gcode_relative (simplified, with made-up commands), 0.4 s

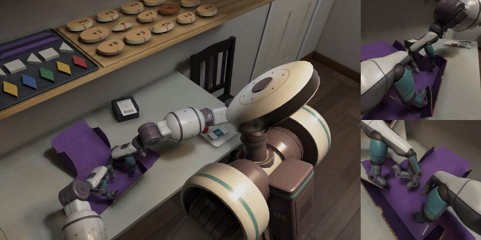R 624 83 823, -10 17 -98, 85 52 0, 45, tips 21 12 153, 22 100 154, 9 54 89. L 576 161 847, -22 -47 -86, -73 66 -18, 34, tips 22 -20 139, 23 -96 142, 9 -54 93. Base. Camera -151 662 2087, 45 -56 -69, -73 -67 7

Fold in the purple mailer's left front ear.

T1 G91 G1 X0.0 Y0.0 Z0.0 A0.0 B0.0 C0.0 S48.7
T1 M100 (thumb) 0.2 -1.1 0.1
T1 M100 (index) -0.2 1.1 -0.2
T1 M100 (middle) 0.0 -0.1 1.3
T2 G91 G1 X4.9 Y35.0 Z38.1 A1.0 B0.2 C3.3 S34.5
T2 M100 (thumb) 1.0 0.1 0.5
